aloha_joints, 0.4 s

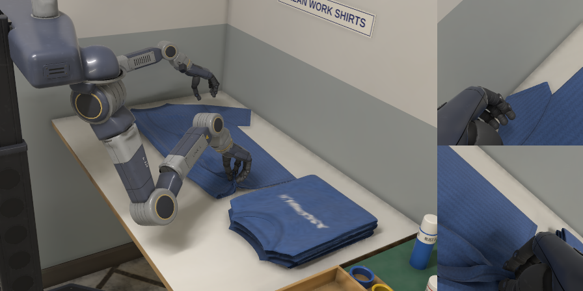R joints 46 30 -68 100 12 -76 28, 519 -165 841, 0 0 -100, 100 1 0, 0, tips 15 37 126, 22 53 126, 1 53 126, -13 48 122, -28 49 109. L joints 40 54 -48 62 49 -53 -15, 689 293 902, 20 -5 -98, -95 25 -21, 41, tips 15 -19 124, 21 -75 125, 4 -75 125, -12 -76 122, -27 -78 109. Torso joints 578. Base. Camera -302 -1289 1692, 49 73 -47, 85 -53 7
[0.691, 0.935, -0.840, 1.081, 0.854, -0.930, -0.262, 0.43, 0.015, -0.019, 0.124, 0.021, -0.075, 0.125, 0.004, -0.075, 0.125, -0.012, -0.076, 0.122, -0.027, -0.078, 0.109, 0.805, 0.524, -1.191, 1.739, 0.205, -1.333, 0.495, 0.00, 0.015, 0.037, 0.126, 0.022, 0.053, 0.126, 0.001, 0.053, 0.126, -0.013, 0.048, 0.122, -0.028, 0.049, 0.109, 0.578, 0.000, 0.000, 0.000]

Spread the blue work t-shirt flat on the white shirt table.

[0.691, 0.935, -0.840, 1.081, 0.854, -0.930, -0.262, 0.43, 0.015, -0.018, 0.124, 0.021, -0.075, 0.126, 0.004, -0.076, 0.126, -0.012, -0.075, 0.121, -0.027, -0.077, 0.109, 0.795, 0.547, -1.168, 1.786, 0.226, -1.396, 0.498, 0.00, 0.021, 0.081, 0.102, 0.018, 0.029, 0.114, 0.004, 0.040, 0.119, -0.013, 0.047, 0.122, -0.028, 0.049, 0.109, 0.578, 0.000, 0.000, 0.000]
